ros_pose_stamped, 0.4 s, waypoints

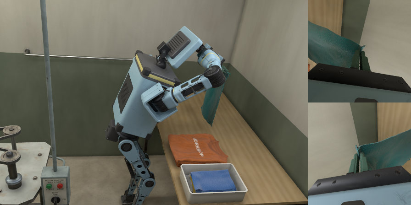R 524 -26 1309, 84 1 -54, -54 -1 -84, 6. L 524 192 1312, 85 -2 -53, 53 -2 85, 4. Base. Camera -372 -1667 1981, 22 85 -47, 97 -20 11
right_pose: {position: {x: 0.5236, y: -0.0257, z: 1.3088}, orientation: {x: -0.623, y: 0.617, z: -0.339, w: 0.341}}
right_gripper: {position: 0.0059}
left_pose: {position: {x: 0.5242, y: 0.1916, z: 1.3121}, orientation: {x: 0.628, y: 0.609, z: 0.339, w: 0.346}}
left_gripper: {position: 0.0041}
base: {forward: 0.0000, left: 0.0000, turn_left: 0.000}

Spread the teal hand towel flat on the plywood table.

right_pose: {position: {x: 0.5235, y: -0.0257, z: 1.3087}, orientation: {x: -0.623, y: 0.616, z: -0.339, w: 0.341}}
right_gripper: {position: 0.0074}
left_pose: {position: {x: 0.5243, y: 0.1916, z: 1.3120}, orientation: {x: 0.628, y: 0.609, z: 0.339, w: 0.347}}
left_gripper: {position: 0.0000}
base: {forward: 0.0000, left: 0.0001, turn_left: 0.000}
